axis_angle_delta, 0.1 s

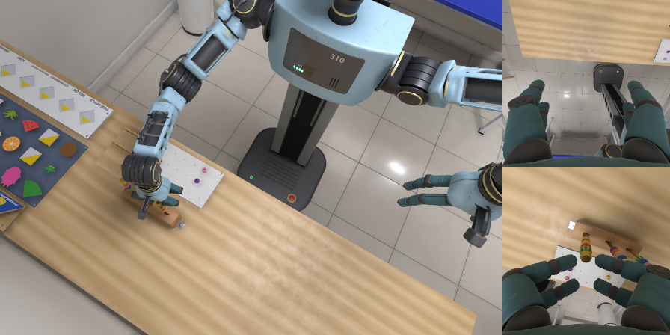R 579 -239 171, 0 0 -100, 30 -95 1, 20, tips 19 -18 109, 19 18 109, -19 17 109, -19 -17 109. L 404 342 518, 0 0 -100, 0 -100 0, 112, tips 19 66 131, 19 -66 131, -19 -66 131, -19 66 131. Base. Camera 716 68 1078, -36 -12 -93, -47 88 6

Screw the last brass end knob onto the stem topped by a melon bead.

right position: 0.7 -1.0 -0.1; rotation: 0.01 0.01 1.00 35.4; gripper: 2.0; thumb: 0.0 -0.1 0.0; index: 0.0 0.1 0.0; middle: 0.0 0.0 0.0; ring: 0.0 0.0 0.0
left position: 0.0 0.0 0.0
base: 0.0 0.0 0.0
